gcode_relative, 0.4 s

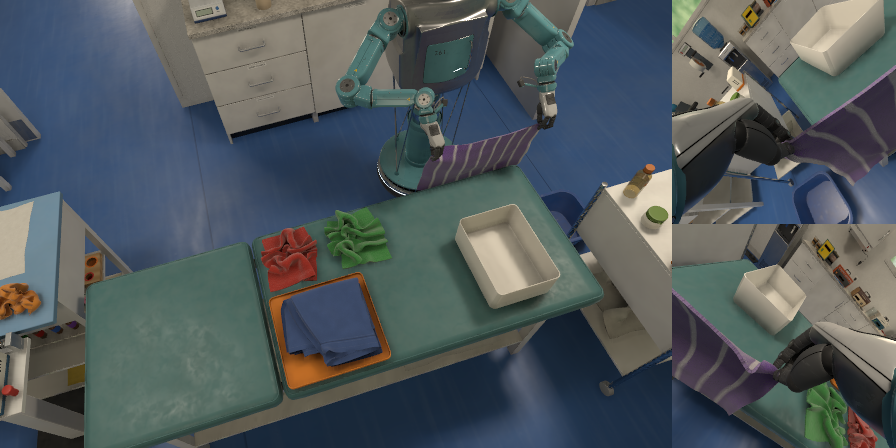R 510 -204 911, -1 0 -100, 100 1 -1, 1, tips 14 41 123, 21 56 125, 4 58 126. L 511 237 910, 0 -1 -100, -100 0 0, 0, tips 15 -45 123, 21 -52 126, 4 -51 124. Base. Camera 1551 -802 2253, -54 10 -84, 28 96 -7

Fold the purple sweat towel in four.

T1 G91 G1 X46.9 Y-0.4 Z-16.9 A0.1 B-0.9 C-0.1 S0.3
T2 G91 G1 X50.0 Y1.3 Z-16.8 A0.2 B-0.1 C0.0 S0.0
